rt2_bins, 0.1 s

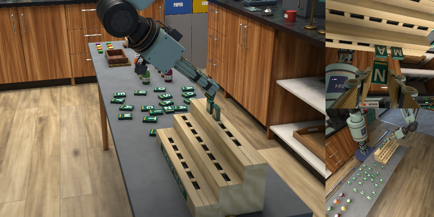R 676 -165 262, -73 -22 -64, 15 -98 16, 35. Camera 1034 858 642, -20 -90 -39, -97 23 -2

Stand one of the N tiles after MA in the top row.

0 126 134 120 134 138 121 255
